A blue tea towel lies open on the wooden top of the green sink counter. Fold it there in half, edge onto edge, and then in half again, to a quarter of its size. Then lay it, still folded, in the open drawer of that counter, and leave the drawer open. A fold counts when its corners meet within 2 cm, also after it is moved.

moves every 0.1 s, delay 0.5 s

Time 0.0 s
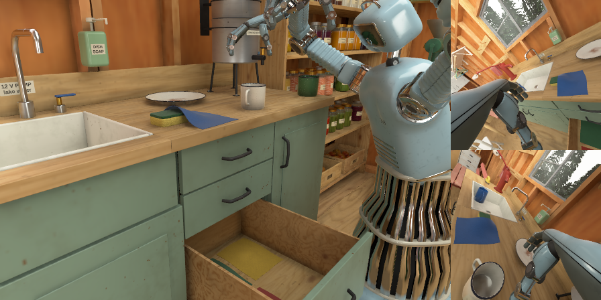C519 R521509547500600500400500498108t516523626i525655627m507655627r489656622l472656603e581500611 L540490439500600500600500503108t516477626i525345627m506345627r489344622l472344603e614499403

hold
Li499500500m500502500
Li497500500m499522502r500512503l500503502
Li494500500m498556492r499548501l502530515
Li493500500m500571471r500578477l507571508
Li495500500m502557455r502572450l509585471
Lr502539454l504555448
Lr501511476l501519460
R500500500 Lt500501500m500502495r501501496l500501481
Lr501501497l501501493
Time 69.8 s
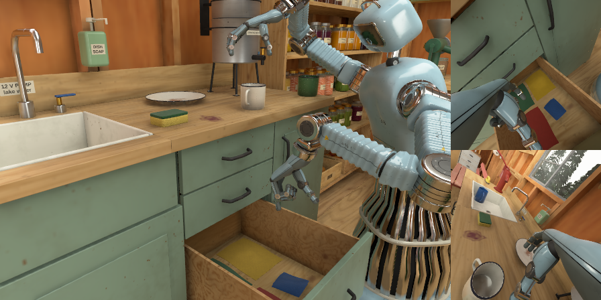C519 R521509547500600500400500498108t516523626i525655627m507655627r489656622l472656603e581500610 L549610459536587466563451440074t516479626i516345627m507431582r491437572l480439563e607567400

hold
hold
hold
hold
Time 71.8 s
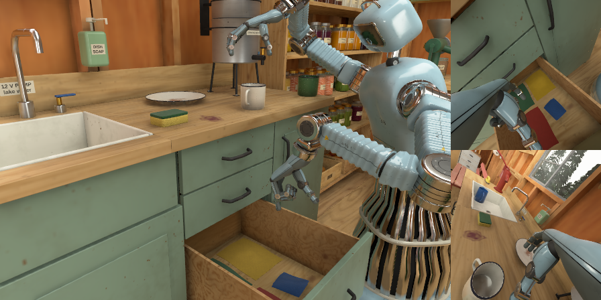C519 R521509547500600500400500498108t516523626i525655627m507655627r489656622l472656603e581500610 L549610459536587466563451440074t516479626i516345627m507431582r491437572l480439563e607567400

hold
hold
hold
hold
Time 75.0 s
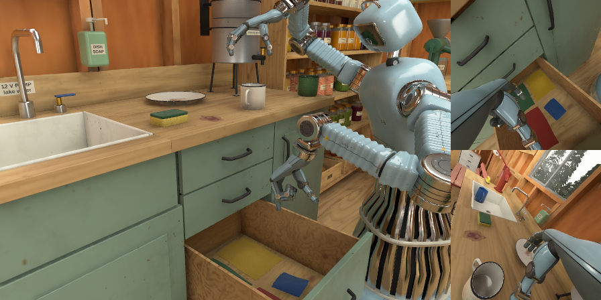C519 R521509547500600500400500498108t516523626i525655627m507655627r489656622l472656603e581500610 L549610459536587466563451440074t516479626i516345627m507431582r491437572l480439563e607567400

hold
hold
hold
hold
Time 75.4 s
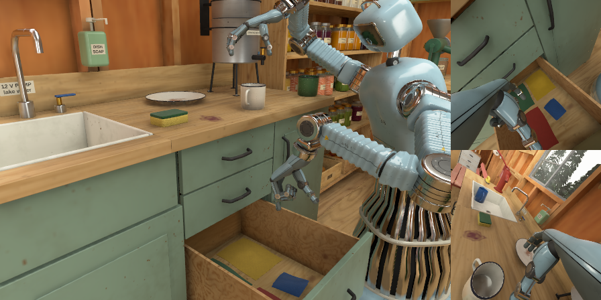C519 R521509547500600500400500498108t516523626i525655627m507655627r489656622l472656603e581500610 L549610459536587466563451440074t516479626i516345627m507431582r491437572l480439563e607567400

hold
hold
hold
hold
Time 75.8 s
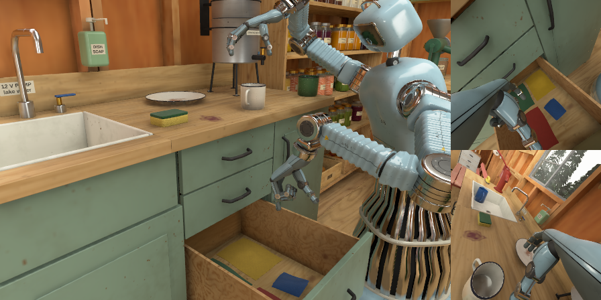C519 R521509547500600500400500498108t516523626i525655627m507655627r489656622l472656603e581500610 L549610459536587466563451440074t516479626i516345627m507431582r491437572l480439563e607567400

hold
hold
hold
hold
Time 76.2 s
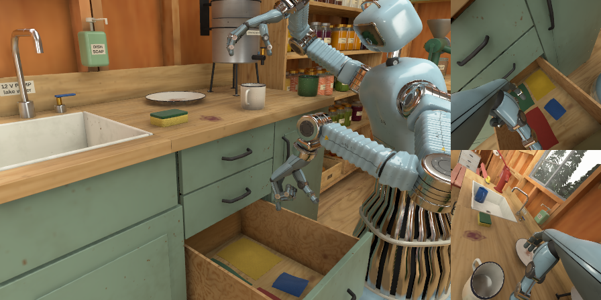C519 R521509547500600500400500498108t516523626i525655627m507655627r489656622l472656603e581500610 L549610459536587466563451440074t516479626i516345627m507431582r491437572l480439563e607567400

hold
hold
hold
hold
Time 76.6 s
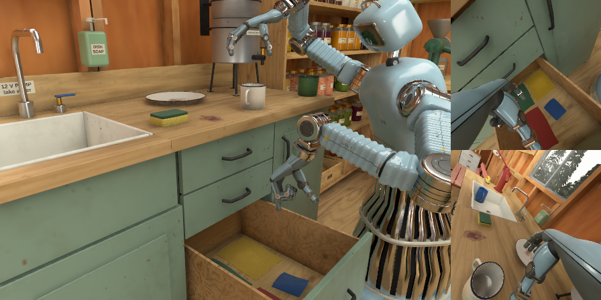C519 R521509547500600500400500498108t516523626i525655627m507655627r489656622l472656603e581500610 L549610459536587466563451440074t516479626i516345627m507431582r491437572l480439563e607567400

hold
hold
hold
hold
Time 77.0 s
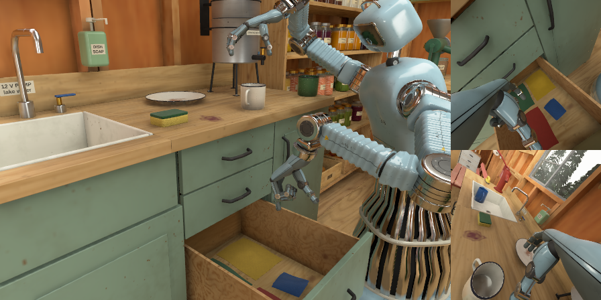C519 R521509547500600500400500498108t516523626i525655627m507655627r489656622l472656603e581500610 L549610459536587466563451440074t516479626i516345627m507431582r491437572l480439563e607567400

hold
hold
hold
hold
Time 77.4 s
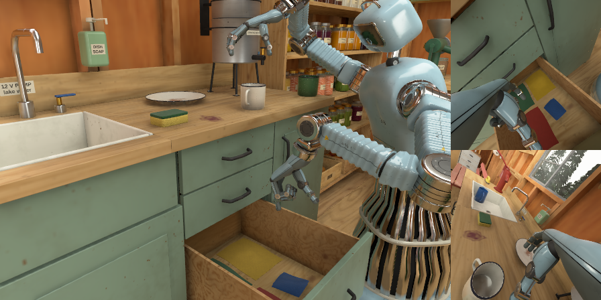C519 R521509547500600500400500498108t516523626i525655627m507655627r489656622l472656603e581500610 L549610459536587466563451440074t516479626i516345627m507431582r491437572l480439563e607567400

hold
hold
hold
hold
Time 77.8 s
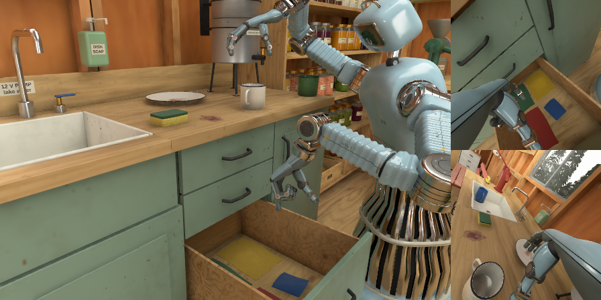C519 R521509547500600500400500498108t516523626i525655627m507655627r489656622l472656603e581500610 L549610459536587466563451440074t516479626i516345627m507431582r491437572l480439563e607567400

hold
hold
hold
hold
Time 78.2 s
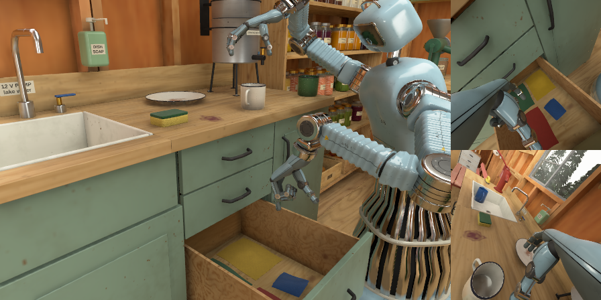C519 R521509547500600500400500498108t516523626i525655627m507655627r489656622l472656603e581500610 L549610459536587466563451440074t516479626i516345627m507431582r491437572l480439563e607567400

done
